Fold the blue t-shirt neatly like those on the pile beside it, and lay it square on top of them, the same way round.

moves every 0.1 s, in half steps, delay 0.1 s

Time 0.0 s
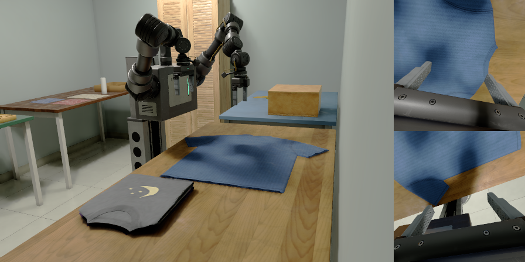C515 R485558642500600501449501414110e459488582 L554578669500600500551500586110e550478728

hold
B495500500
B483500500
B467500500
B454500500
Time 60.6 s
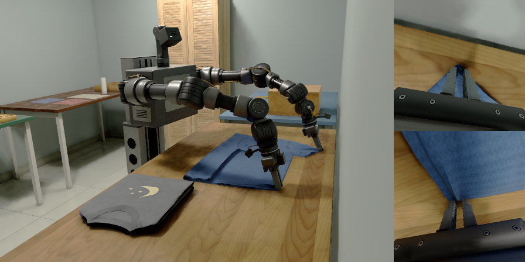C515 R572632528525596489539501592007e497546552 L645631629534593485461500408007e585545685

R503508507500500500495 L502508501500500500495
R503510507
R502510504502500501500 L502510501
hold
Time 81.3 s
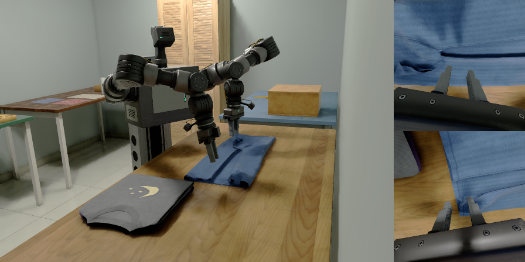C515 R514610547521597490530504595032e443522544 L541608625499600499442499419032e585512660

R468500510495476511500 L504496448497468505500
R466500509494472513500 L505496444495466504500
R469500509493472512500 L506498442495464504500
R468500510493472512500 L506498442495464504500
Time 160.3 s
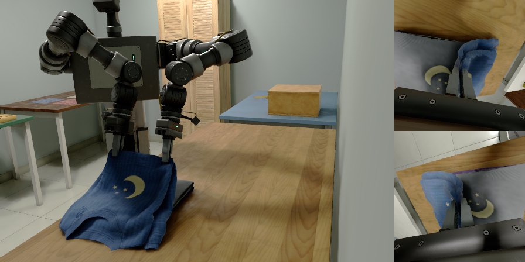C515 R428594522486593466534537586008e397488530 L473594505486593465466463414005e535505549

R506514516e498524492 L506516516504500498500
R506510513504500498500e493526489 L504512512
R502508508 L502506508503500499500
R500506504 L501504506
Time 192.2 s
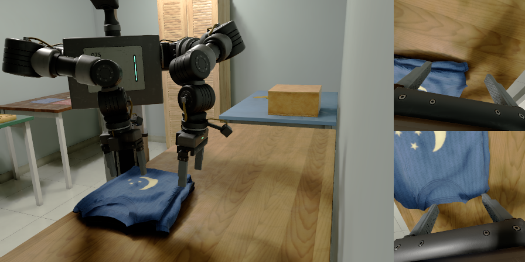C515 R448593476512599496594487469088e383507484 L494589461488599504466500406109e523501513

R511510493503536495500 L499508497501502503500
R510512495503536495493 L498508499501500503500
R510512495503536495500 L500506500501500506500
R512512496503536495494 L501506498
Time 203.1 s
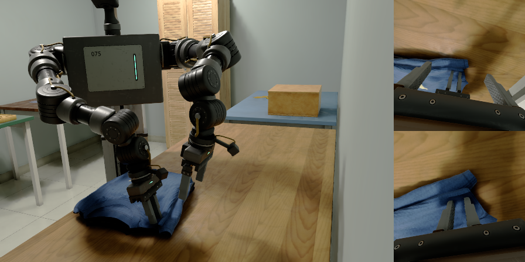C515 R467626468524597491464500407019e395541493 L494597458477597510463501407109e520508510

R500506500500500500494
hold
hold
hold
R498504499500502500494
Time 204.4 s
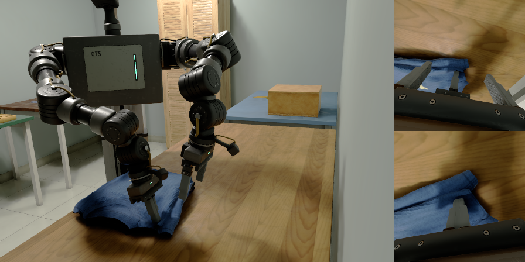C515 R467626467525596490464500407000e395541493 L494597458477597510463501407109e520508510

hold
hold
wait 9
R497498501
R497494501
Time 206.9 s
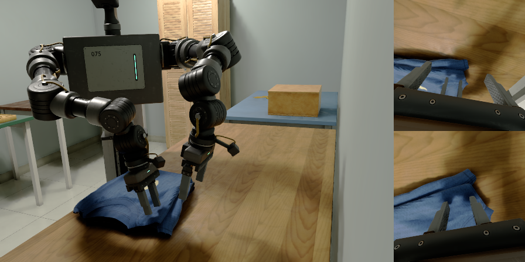C515 R465618469524597490463499407042e391537490 L494597458477597510463501407109e520508510

R503514499
R504518500
R503522499
R503522499
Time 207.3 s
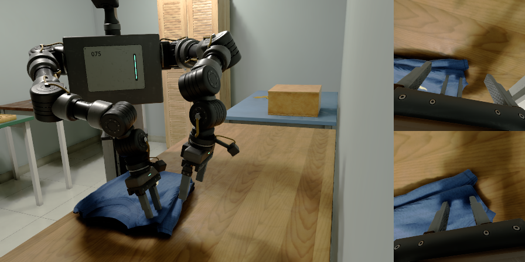C515 R466622469524597490463500407042e393539491 L494597458477597510463501407109e520508510

R503520499
R504518500
R504518500
R503514499
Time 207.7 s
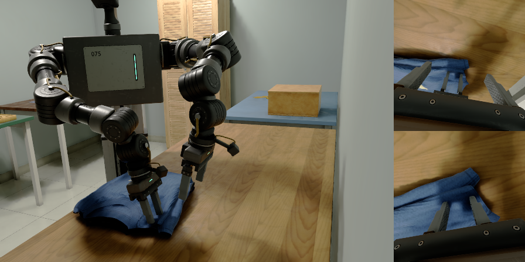C515 R466625469524597490463500407042e394541493 L494597458477597510463501407109e520508510

R502510501
hold
hold
hold
hold
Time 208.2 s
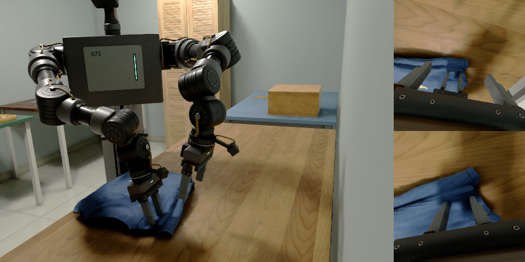C515 R467626469524597490464500407042e395542493 L494597459477597510463501407109e520508510

hold
hold
R499506497500500500495
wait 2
R500506500499502502497
hold
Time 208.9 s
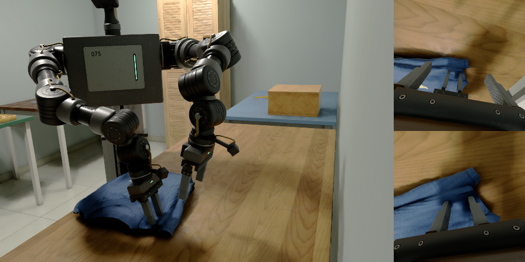C515 R467626469524597491464500407038e395542493 L494597459477597510463501407109e520508510

hold
R499508497500500500497
hold
R498506499
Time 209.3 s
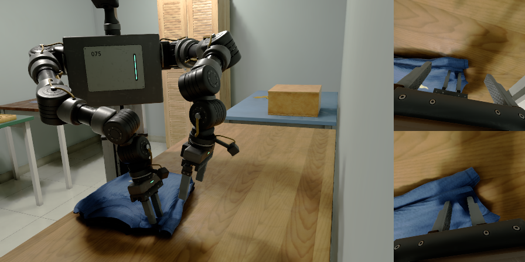C515 R467626469524597490463500407032e395542494 L494597459477597510463501407109e520508510

hold
R499506497500500500495
R499508497
R500508500498500499497
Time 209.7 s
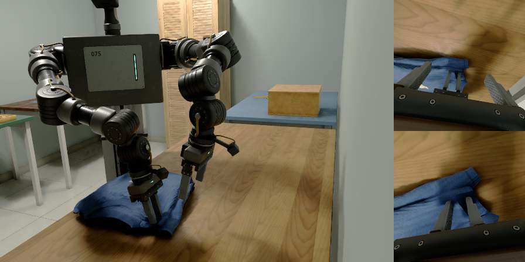C515 R467627469524597491463500407028e395542493 L494597459477597510463501407109e520508510

R500506500
R498506499499500502497
hold
R499508497500500500497
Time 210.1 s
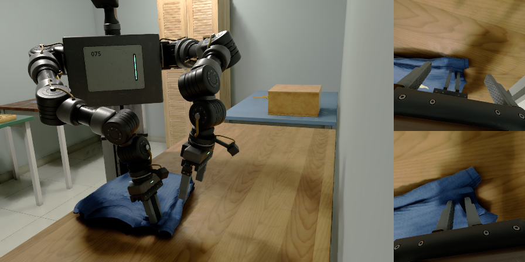C515 R467627469524597490463500407023e395542493 L494597459477597510463501407109e520508510

hold
hold
hold
hold
hold
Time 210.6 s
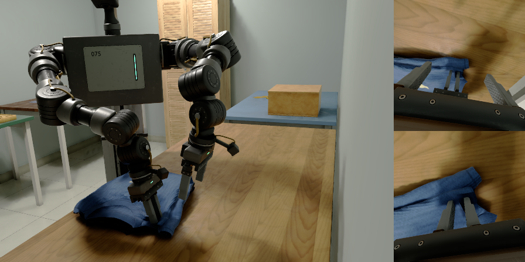C515 R467627469524597491464500407020e395542493 L494597459477597510463501407109e520508510

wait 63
R498506499499500502496
R500506500
R501506503500502500493
R501508503
R501508503500500500493
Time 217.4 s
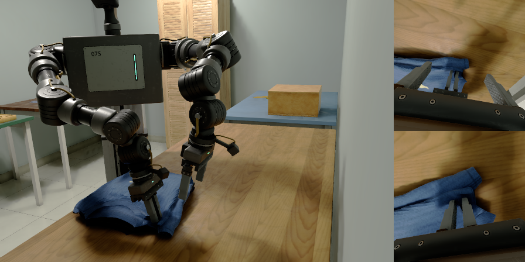C515 R467627470524597490463500407013e395542494 L494597459477597510463501407109e520508510

R502506504499500502493
R501506506
R501506503500500500500
hold
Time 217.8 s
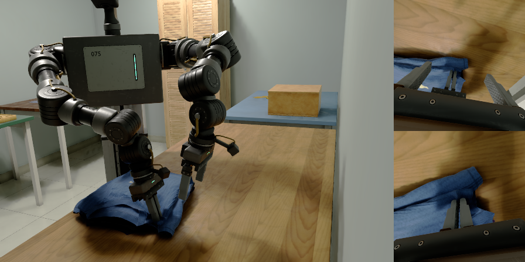C515 R468627471523597490463499407005e396542494 L494597458477597510463501407109e520508510

R500506500500500500490
hold
hold
hold
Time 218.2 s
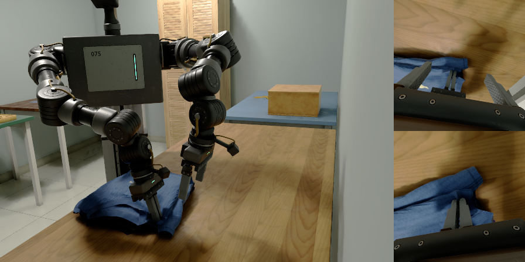C515 R468627471524597490463499407004e396542494 L494597458477597510463501407109e520508510

R500500500
R497498501
R494492501499500497500
R493484503
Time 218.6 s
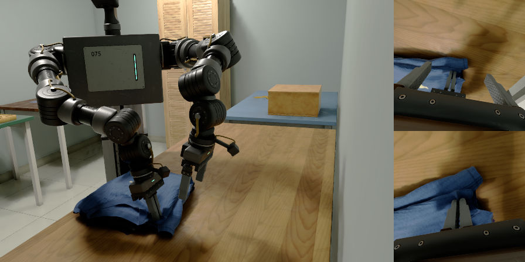C515 R467626471524597490463499407004e395542494 L494597458477597510463501407109e520508510

R493478503499500497500
R492474505499500497500
R491472504499500497500
R490472505499500497500
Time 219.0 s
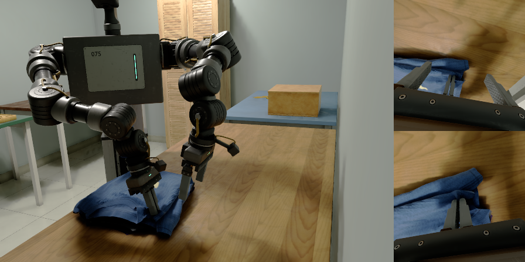C515 R466621471526596489463499407004e391541491 L494597458476597510463501407109e520508510

R490472505498500496500
R490474508498500496500
R490474508499500494500
R489474510499500494500
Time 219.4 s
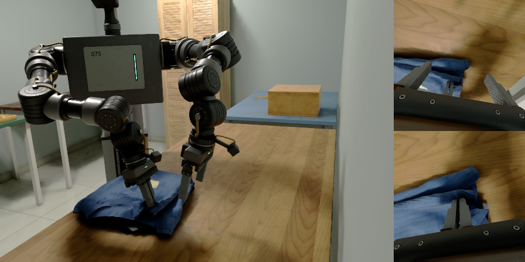C515 R464616473529595488463499407004e386539489 L494597458476597510463501407109e520508510

R489474510499500494500
R490474512499500494500
R491478511499500494500
R491480511498500496500
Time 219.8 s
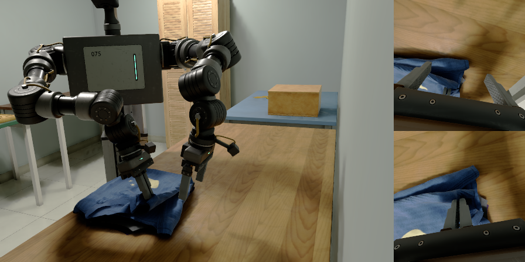C515 R462610475533594486463500407004e380539487 L494597458476597510463501407109e520508510

R492486509
R494492506
R499496502501498498500
hold
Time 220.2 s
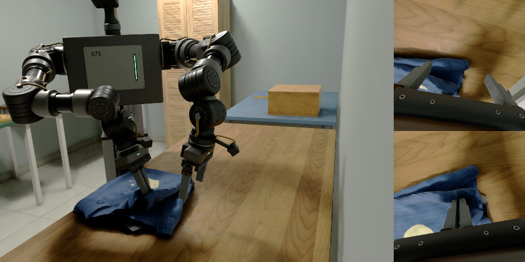C515 R460608476534593486463499407004e377538486 L494597458477597510463501407109e520508510

hold
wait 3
R498500503 L497500501
R497498505498500499500 L494502501499500502493
R496494507 L491506504
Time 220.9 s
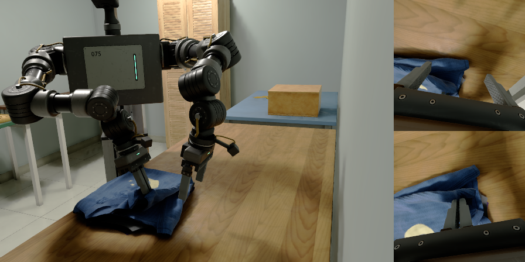C515 R460608477535593486464500407004e377538486 L494597458476597510463500407109e520508510

R495490508 L488510504500500500485
R491486511499500497500 L482514505
R489486514498500496500 L477516507502500501491
R488486516499500494500 L477518507
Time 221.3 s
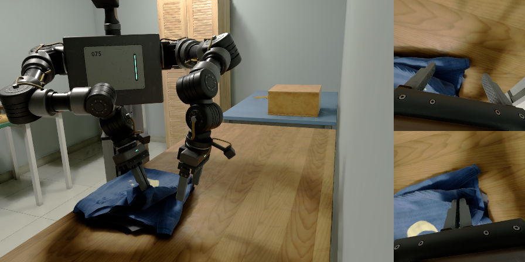C515 R459605479536592485463499407004e375538485 L491599459476597510463500407088e520509510

R489484517 L477518507500500500492
R488484516499500497500 L479518508
R489484517498500496500e483488494 L480518506500500500491
R489484517e485484493 L480520506
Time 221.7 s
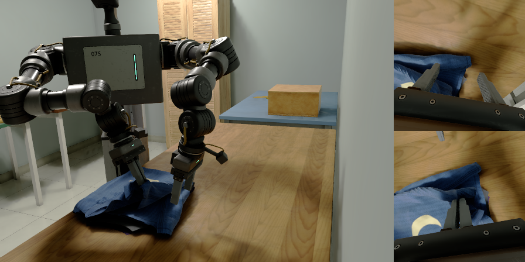C515 R457602482538591484463499407004e371538484 L486603461476597510463501407071e519512510

R488484516499500497500e485484493 L480520506499500502492
R488484516499500497500e484482492 L482522505
R489484517498500496500e484480492 L484522506500500500491
R489484517498500496500e487484494 L484524506
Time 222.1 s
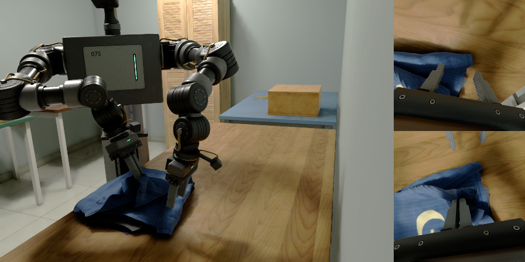C515 R454599486541590483463499407004e368534483 L482608462475596510463500407054e518515510

R489482517e489490495 L484522506500500500492
R488482516499500497500e489486495 L482524505
R489484517499500494500e486484496 L482524505500500500494
R489486517e487482494 L485524505
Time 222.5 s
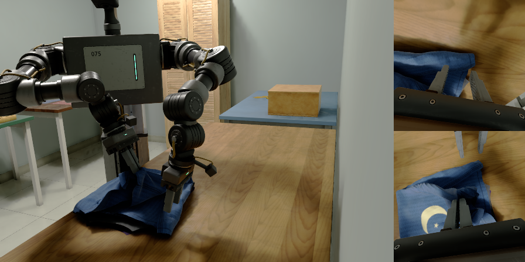C515 R452595489543588482463499407004e366531482 L479613463475596510463501407038e517519509

R489484517499500497500e489490495 L488524504
R490486512499500497500e491496499 L491522504
R494490510e494496498 L493518503
R495494508498500499500 L494512501
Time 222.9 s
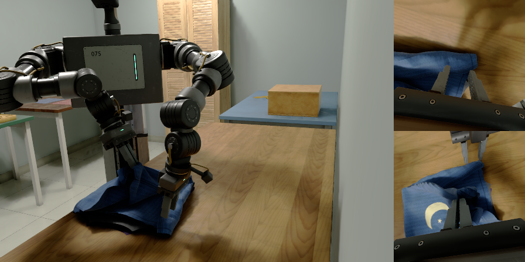C515 R450592492545587481463499407004e363529482 L477618464475596510463500407037e515522509

R497496505 L496508502
R499496502
hold
hold
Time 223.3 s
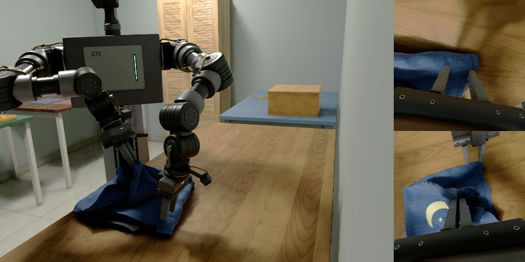C515 R449591493546587480463499407004e363528481 L476619464475596510463500407037e514524509

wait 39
L500504500
L500508500
L499514502
L499518502
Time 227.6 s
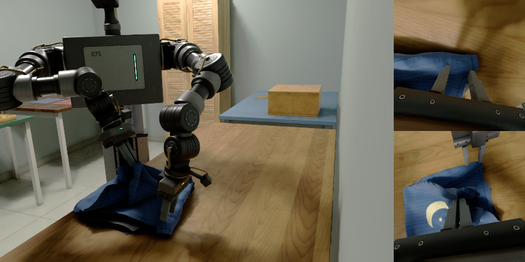C515 R449591493546587480463499407004e363528481 L476620464475596510463500407037e514524509

L499522502
L499522502498502499500
L499522502
L499522502
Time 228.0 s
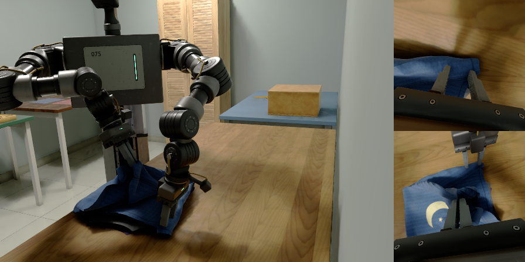C515 R449591493546587480463499407004e363528481 L476625465476597510462500407037e513527509

L499520502
L497520501
L497516501
L499512502
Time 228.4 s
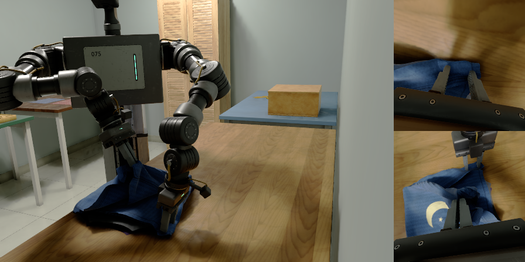C515 R449591493546587480463499407004e363528481 L475629465476597510463500407037e511530509

hold
hold
hold
L500502500
L498504499
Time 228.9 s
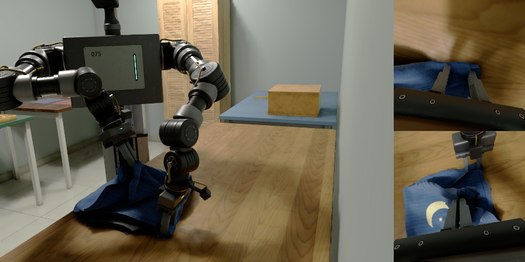C515 R449591493546587480463499407004e363528481 L475630465476597510463500407037e511531509

L497504501
L499504502
L499506502
hold
L499504502501500498495
